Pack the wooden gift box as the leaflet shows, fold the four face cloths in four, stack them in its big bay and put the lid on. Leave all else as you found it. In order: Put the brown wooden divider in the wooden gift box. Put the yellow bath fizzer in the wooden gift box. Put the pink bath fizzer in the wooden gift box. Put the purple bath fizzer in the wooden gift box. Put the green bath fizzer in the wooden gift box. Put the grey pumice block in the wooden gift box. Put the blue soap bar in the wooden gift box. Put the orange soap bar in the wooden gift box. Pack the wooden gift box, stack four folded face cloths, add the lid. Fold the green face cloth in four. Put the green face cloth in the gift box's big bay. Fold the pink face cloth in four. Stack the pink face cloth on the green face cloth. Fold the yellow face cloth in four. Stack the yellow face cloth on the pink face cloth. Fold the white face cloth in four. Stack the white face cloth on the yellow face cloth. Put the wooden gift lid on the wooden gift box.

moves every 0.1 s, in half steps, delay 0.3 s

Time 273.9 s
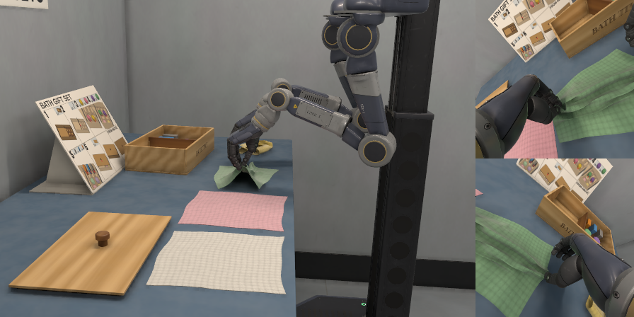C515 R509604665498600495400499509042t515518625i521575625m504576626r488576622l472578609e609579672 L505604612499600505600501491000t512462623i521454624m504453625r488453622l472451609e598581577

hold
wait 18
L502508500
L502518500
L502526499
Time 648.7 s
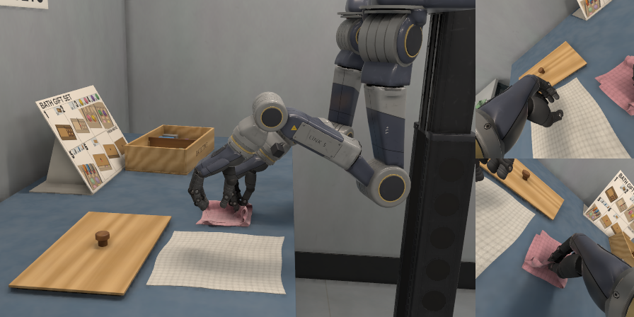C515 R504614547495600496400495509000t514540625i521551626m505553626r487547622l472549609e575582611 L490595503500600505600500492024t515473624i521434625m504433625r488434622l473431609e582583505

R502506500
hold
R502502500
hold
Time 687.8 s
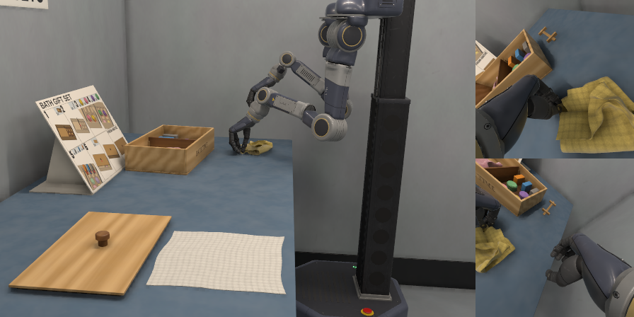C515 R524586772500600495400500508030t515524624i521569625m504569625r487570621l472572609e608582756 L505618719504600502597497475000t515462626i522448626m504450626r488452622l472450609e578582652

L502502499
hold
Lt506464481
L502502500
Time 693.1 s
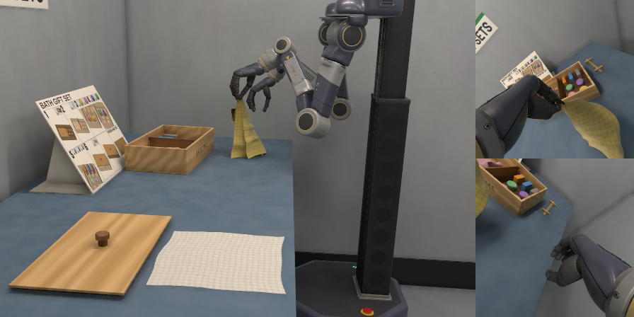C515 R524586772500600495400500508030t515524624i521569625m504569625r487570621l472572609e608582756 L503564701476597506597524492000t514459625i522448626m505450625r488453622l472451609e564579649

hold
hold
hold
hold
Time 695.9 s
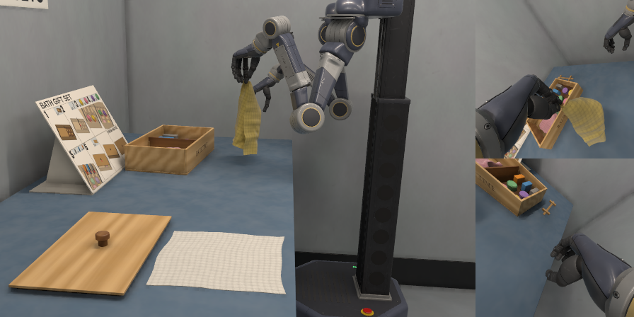C515 R524586772500600495400500508030t515524624i521569625m504569625r487570621l472572609e609582756 L508546680487597519565523427000t513459624i522450626m505450625r488453622l472451609e557572633

L512490452497532497500e503470449
L512490453499530498500e505468450
L511492455499528498500e504468453
L509492463498524500500e503472464
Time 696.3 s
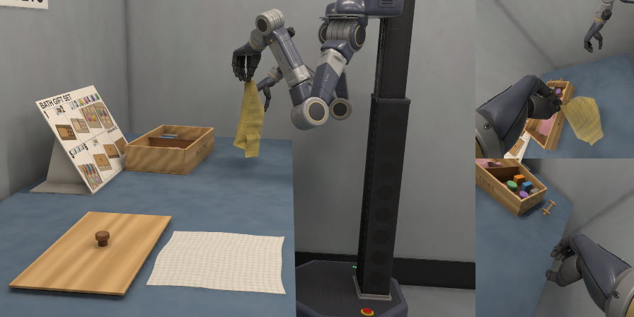C515 R524586772500600495400500508030t515524624i521569625m504569625r487570621l472572609e609582756 L511543669493598519546520414000t513458624i522450626m505450625r488453622l472451609e557566622

L507494473498518500500e503478474
L505498487e502486486
L503500497
hold
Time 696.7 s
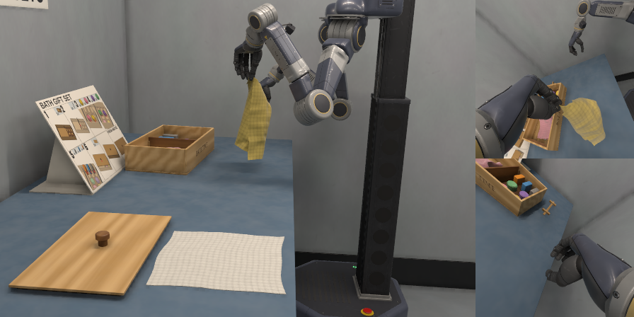C515 R524586772500600495400500508030t515524624i521569625m504569625r487570621l472572609e608582756 L513541660498598518528518406000t513458624i522450626m505450625r488453622l472451609e558560612

hold
hold
hold
hold
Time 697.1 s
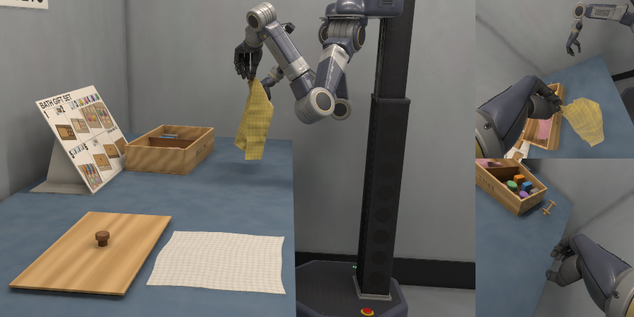C515 R524586772500600495400500508030t515524624i521569625m504569625r487570621l472572609e608582756 L513541658498598518527518405000t513458624i522450626m505450625r488453622l472451609e558558610

hold
hold
hold
hold
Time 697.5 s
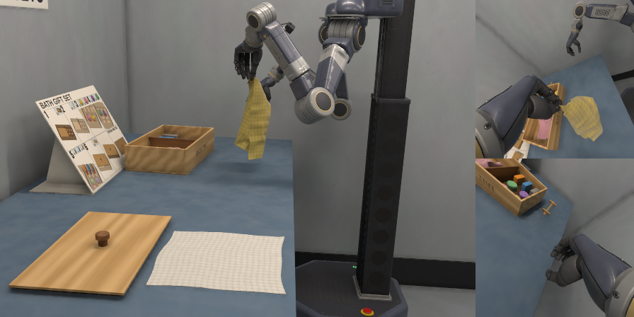C515 R524586772500600495400500508030t515524624i521569625m504569625r487570621l472572609e608582756 L513541658498598518527518405000t513458624i522450626m505450625r488453622l472451609e558558610

hold
hold
hold
hold
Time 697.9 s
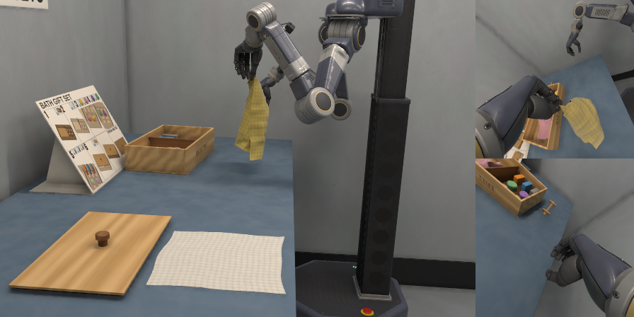C515 R524586772500600495400500508030t515524624i521569625m504569625r487570621l472572609e608582756 L513541658498598518527518405000t513458624i522450626m505450625r488453622l472451609e558558610

hold
hold
hold
hold
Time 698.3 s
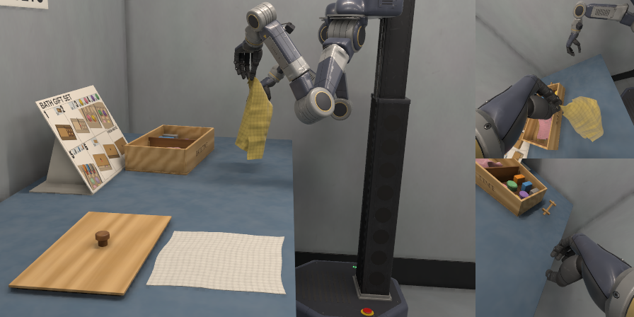C515 R524586772500600495400500508030t515524624i521569625m504569625r487570621l472572609e608582756 L513541658498598518527518405000t513458624i522450626m505450625r488453622l472451609e558558610

hold
hold
hold
hold
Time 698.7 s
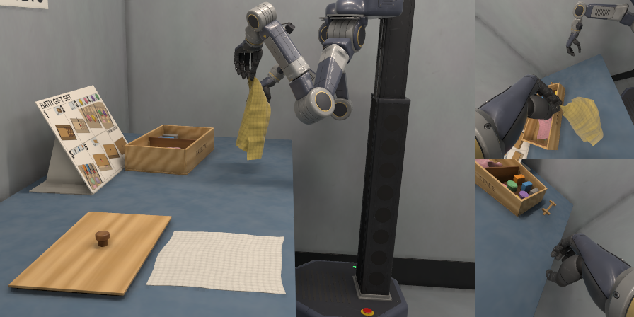C515 R524586772500600495400500508030t515524624i521569625m504569625r487570621l472572609e608582756 L513541658498598518527518405000t513458624i522450626m505450625r488453622l472451609e558558610

hold
hold
hold
hold
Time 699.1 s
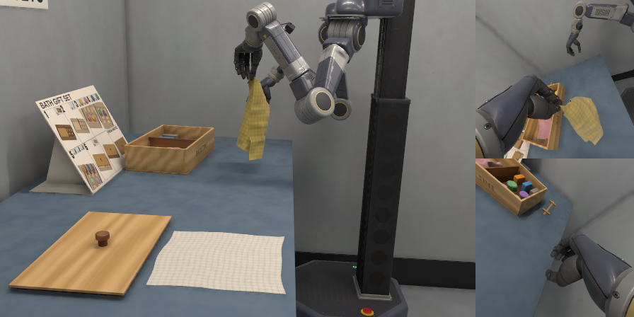C515 R524586772500600495400500508030t515524624i521569625m504569625r487570621l472572609e608582756 L513541658498598518527518405000t513458624i522450626m505450625r488453622l472451609e558558610

hold
hold
hold
hold
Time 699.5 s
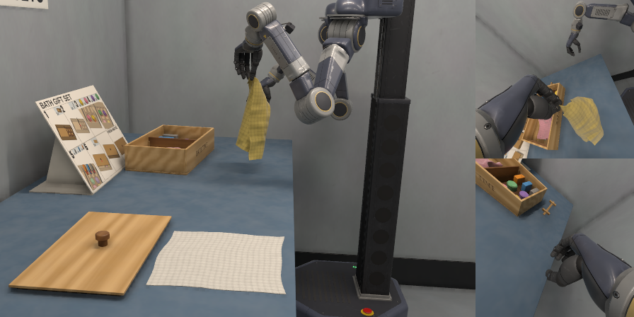C515 R524586772500600495400500508030t515524624i521569625m504569625r487570621l472572609e608582756 L513541658498598518527518405000t513458624i522450626m505450625r488453622l472451609e558558610

hold
hold
hold
hold
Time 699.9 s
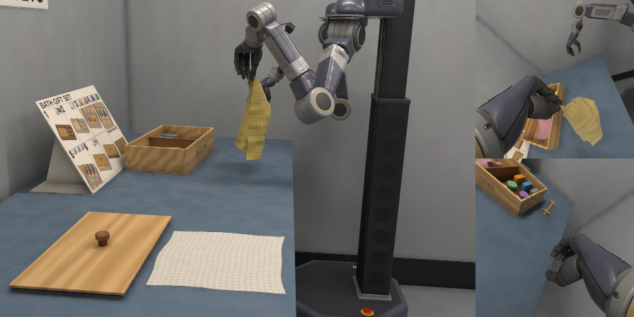C515 R524586772500600495400500508030t515524624i521569625m504569625r487570621l472572609e608582756 L513541658498598518527518405000t513458624i522450626m505450625r488453622l472451609e558558610

hold
hold
hold
hold
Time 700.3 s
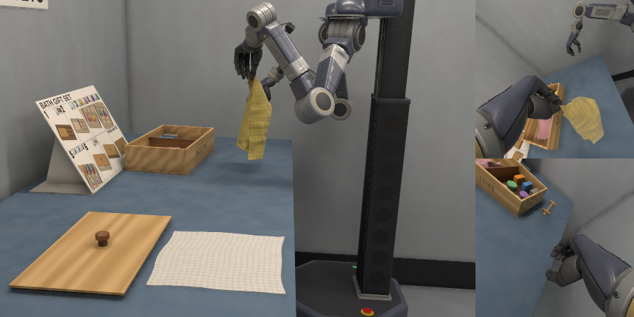C515 R524586772500600495400500508030t515524624i521569625m504569625r487570621l472572609e608582756 L513541658498598518527518405000t513458624i522450626m505450625r488453622l472451609e558558610

hold
hold
hold
hold
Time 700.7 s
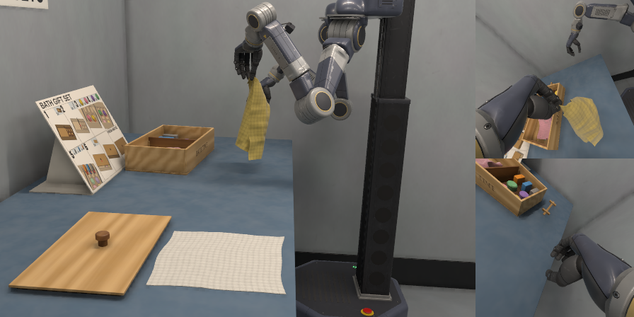C515 R524586772500600495400500508030t515524624i521569625m504569625r487570621l472572609e608582756 L513541658498598518527518405000t513458624i522450626m505450625r488453622l472451609e558558610

hold
hold
hold
hold
